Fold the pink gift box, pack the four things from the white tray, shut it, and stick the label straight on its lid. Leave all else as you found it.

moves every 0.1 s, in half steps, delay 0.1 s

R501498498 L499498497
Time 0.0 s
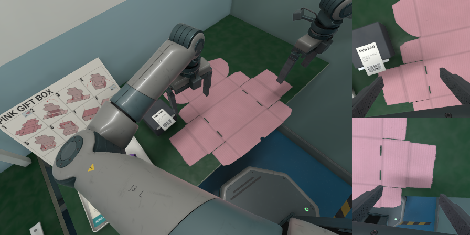C560 R600641371500600500585500553128e684588371 L497636340500600500585500553128e450575270

R500498500
R497498501 L498498499 B499500499
R495498504 L496498503 B497501499
R492498507 L494498506 B495501498
R490498510500498500500 L492498507500498500500 B494501498
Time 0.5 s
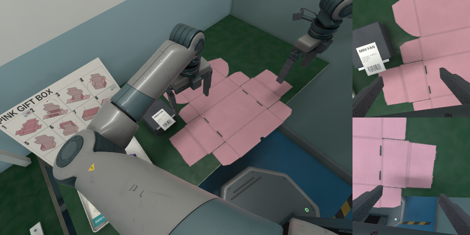C560 R600641371500600500585500553128e684588370 L497636340500600500585500553128e450575269

R488498514 L489498508 B493501497
R486498517 L487498511 B492502496
R482498520500498500500 L483498514500498500500 B490502496
R479498523 L483498516 B489503496
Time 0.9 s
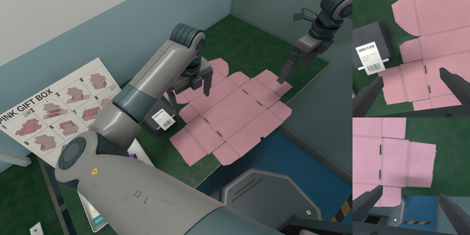C560 R601641371500600499585500553128e684588367 L497636340500600499585500553128e452575268

R477496526502498501500 L480498516502496501500 B488503495
R475498530502498501500 L479498518 B488503494
R473498533502496501500 L477498522 B487503494
R472498535 L476498523500498500500 B486503494
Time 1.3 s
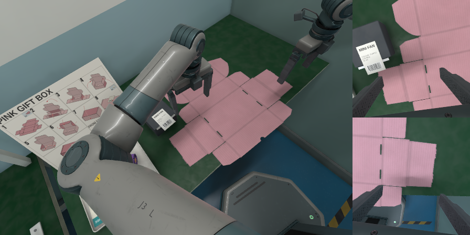C560 R601641370500600500585500553128e684588364 L497636340500600500585500553128e454574267

R471498537500496500500 L475498525500496500500 B485503494
R471498537 L473498524 B484503494
R468498537500496500500 L472498526502496501500 B484504493
R467496539 L472498526502496501500 B483504493
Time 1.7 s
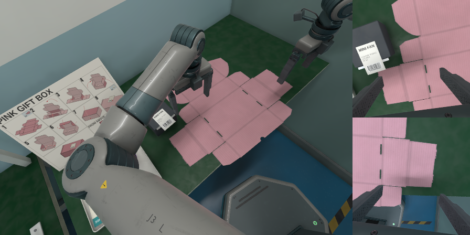C560 R601641370500600499585500553128e684588358 L497636340500600499585500553128e457573265

R467498539502496501500 L471498528 B483504493
R466498541502496501500 L471498528500496500500 B483503493
R469498540 L472498526500496500500 B484503493
R466498541502496501500 L472498526500496500500 B484504493
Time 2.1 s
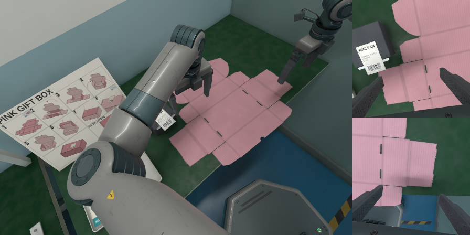C560 R601641370500600499585501553128e682587351 L498636340500600500585500553128e462572262

R467498539 L472498526500496500500 B484504493
R468498537501496498500e455502512 L471498525 B484503493
R468496537 L473498524502496501500 B485503494
R471496537500496500500 L476498523502496501500 B486503494
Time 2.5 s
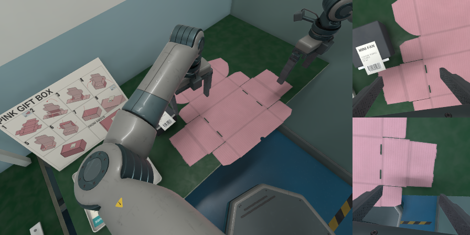C560 R600641370500600500585500553128e680587345 L497636340500600499585500553128e466571261

R472498535 L476498523 B487503494
R474498531502496501500 L477498522 B487503494
R476498528 L478496520500498500500 B488503495
R480498525 L482498517 B489502496
